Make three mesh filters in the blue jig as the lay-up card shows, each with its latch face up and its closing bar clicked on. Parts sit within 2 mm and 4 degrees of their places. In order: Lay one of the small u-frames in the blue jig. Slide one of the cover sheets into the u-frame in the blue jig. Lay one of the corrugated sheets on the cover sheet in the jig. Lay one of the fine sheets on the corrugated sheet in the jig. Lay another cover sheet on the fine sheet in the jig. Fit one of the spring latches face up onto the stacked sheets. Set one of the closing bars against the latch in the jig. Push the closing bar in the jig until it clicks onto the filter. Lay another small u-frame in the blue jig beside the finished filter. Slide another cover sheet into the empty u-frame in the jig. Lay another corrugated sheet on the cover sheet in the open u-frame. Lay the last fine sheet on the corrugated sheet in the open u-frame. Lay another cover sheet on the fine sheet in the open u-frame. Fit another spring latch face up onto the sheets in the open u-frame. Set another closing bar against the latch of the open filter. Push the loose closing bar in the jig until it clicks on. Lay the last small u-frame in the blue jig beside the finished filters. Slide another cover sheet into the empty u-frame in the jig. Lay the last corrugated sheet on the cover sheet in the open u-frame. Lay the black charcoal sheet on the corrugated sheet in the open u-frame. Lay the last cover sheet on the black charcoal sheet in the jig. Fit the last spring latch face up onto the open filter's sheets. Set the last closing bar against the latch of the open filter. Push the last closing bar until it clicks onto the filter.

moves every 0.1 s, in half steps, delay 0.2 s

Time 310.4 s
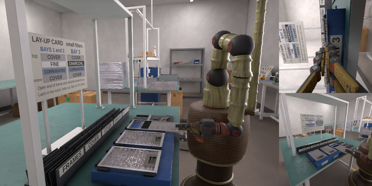C510 R553591486402500518500600500000e620487472

hold
hold
R506496501
R510494501
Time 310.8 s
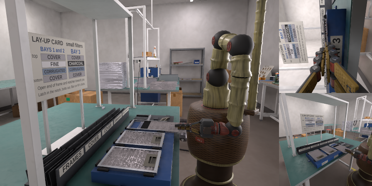C510 R552591487402500518500600500000e620486472

R508494501
R504496501500500500510
hold
R502496502
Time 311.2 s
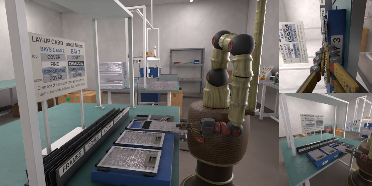C510 R553591486402500518500600500000e621486472

hold
hold
hold
hold
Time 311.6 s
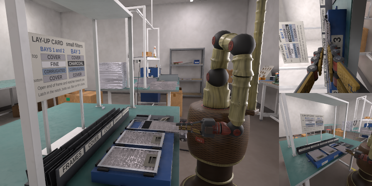C510 R554591486402500518500600500016e622486472

hold
R502496502
R504492503
R510494499
R516496498
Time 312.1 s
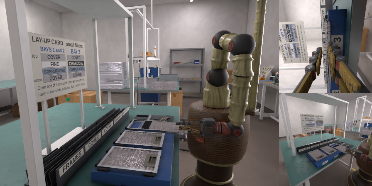C510 R554590486402500518500600501016e622485472

R523500497
R525500498
R516500500
hold
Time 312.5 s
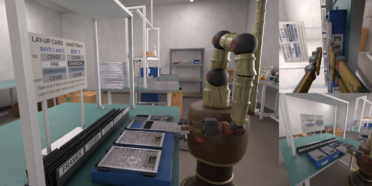C510 R558590485402500518500600501016e626486472

hold
R500498502
hold
R500494502
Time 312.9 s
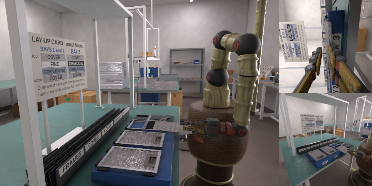C510 R559591485402500518500600501016e627486472

R500490502
hold
hold
hold
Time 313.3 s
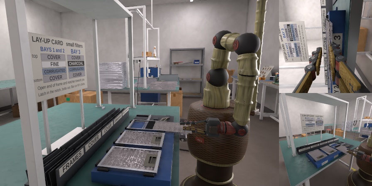C510 R559590485402500518500600500016e627485473

R504496501
R510498499
R512498500
R512498500
R512500500
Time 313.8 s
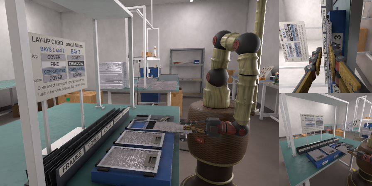C510 R560590485402500518500600500016e629485472

R512502500
R508500501
R504498503
hold
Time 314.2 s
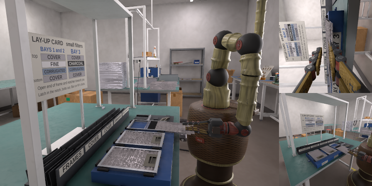C510 R563590484402500518500600501016e631485472

hold
R493496503
R487496504
R483496506
R483496506
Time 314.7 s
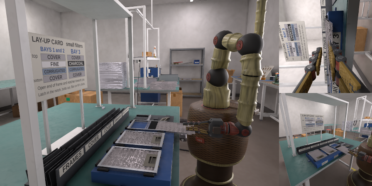C510 R562590485402500518500600501016e629485472

R481496507
R481498507
R483498506
R483498506
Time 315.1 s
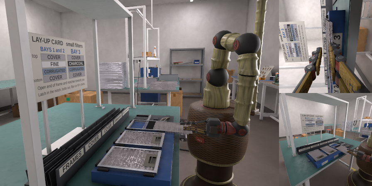C510 R558590485402500518500600500016e625485472

R481496505
R483498506
R488498502
R494498497
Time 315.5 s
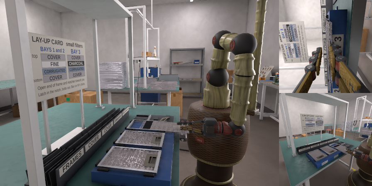C510 R554590486402500518500600501016e622485473

R499498494
R501498490
R501498490
R502498488
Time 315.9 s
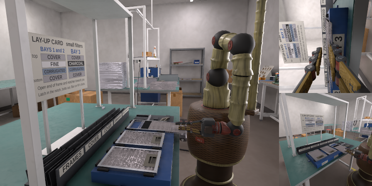C510 R553590486402500519500600501016e621485472

R503498492
R503496492
hold
hold
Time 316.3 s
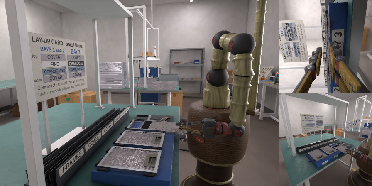C510 R554590483402500518500600501016e622485472

hold
R518500501
R538500500
R557500498
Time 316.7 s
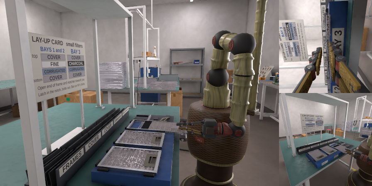C510 R555590482402500518500600500016e623485472

R567492498498500498500
R563464499497502490500
R550432501495504479500
R528414504488512470500
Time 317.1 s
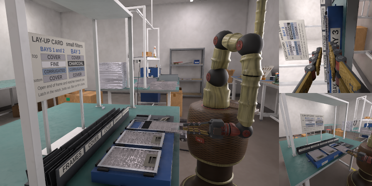C510 R568588481402503518503600500016e635481474

R507412505481520465497
R497442506471530465500
R495480505464538470500
R497504504461544474495
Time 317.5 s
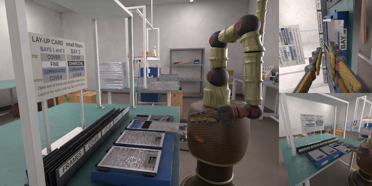C510 R571573481407526525523597488016e630453495

R498508502459544474500
R497510506458542472500
R497508508458542472500
R497508506460544472500
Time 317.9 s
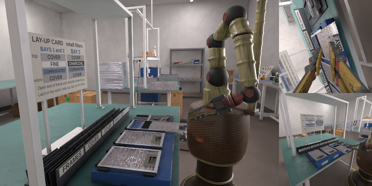C510 R570574482425552541532582453016e622445505

R498506502459544474500
R498508502459542474493
R497508504459542474500
R499508504460542472500
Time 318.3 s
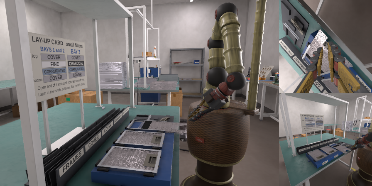C510 R570577482455580540524553419008e617439517

R499508504460542472495
R498506502461542474500
R496506501463540474500
R496504499465534477500
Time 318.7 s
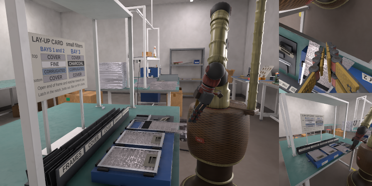C510 R569580483483596523503524403000e616435527

R498506502470530482500
R497514504480524487500
R493524503485516492500
R485532506493508495500
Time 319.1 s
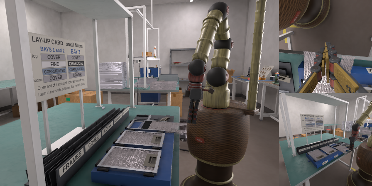C510 R569581482499600505484505401000e615434531

R477530507
R466518509
R460506512
R454498513
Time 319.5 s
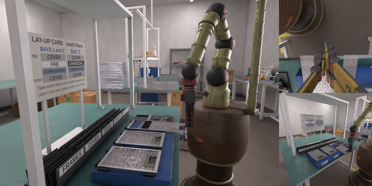C510 R564588483503600501479501402000e610437528

R448496513
R445498514
R445500514
R447500515
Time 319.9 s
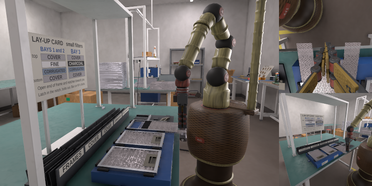C510 R555588486503600500479501402000e604438526

R449498517
R453496515
R458496514
R462496511
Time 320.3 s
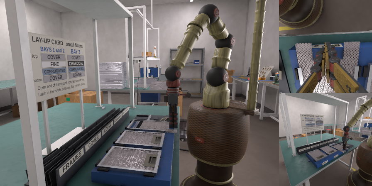C510 R543589489503600500479501402000e598439525

R467496507
R475498504
R481498503
R485498504
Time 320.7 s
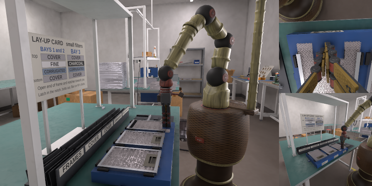C510 R536589490503600500479501402000e594440524

R487498504
R491496505
hold
R500498502
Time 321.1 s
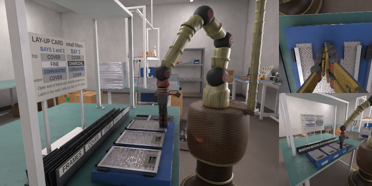C510 R532589491503600501479501402000e592441524

hold
Re491492493
hold
R500496502
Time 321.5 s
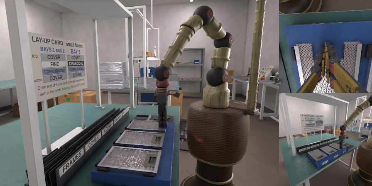C510 R532589491503600501479501402000e592441523

R498496502
R495496503
R493498503
hold
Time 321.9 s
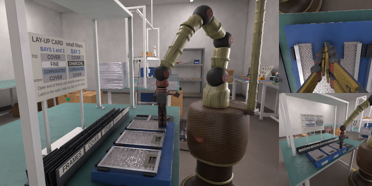C510 R531589491503600501479501402000e591440523

hold
hold
hold
R510490499
R521478497
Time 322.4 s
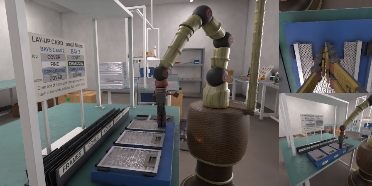C510 R531589491503600501479501402000e591441523

R520452499500498500500
R516436502498494500500
R506444513494478497500
R504466529491460491510
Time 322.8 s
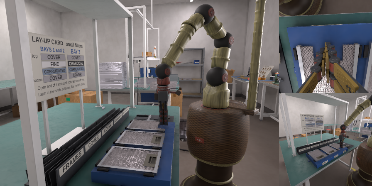C510 R534580491502600500481500402000e598436526

R498484540490444488507
R495492546488436488509
R499498550488432486500
R501498551486428486511
